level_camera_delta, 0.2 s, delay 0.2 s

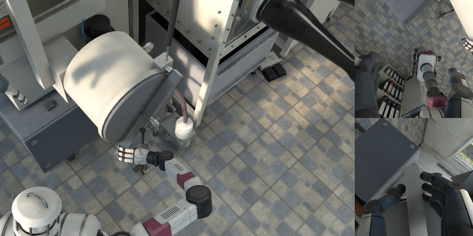R -111 1692 702, -87 37 33, -50 -70 -52, 30, tips 0 -25 145, 23 20 145, 0 23 146, -23 19 145. L -527 1254 709, 0 100 0, 100 0 -5, 126, tips 0 76 145, 23 -74 147, 0 -74 147, -23 -74 147. Camera 2659, 8 88 46, 100 -9 0

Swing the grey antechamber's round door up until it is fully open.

R461443464488499514485t500527489i500488497m500485496r500491497 L499499498500500500500
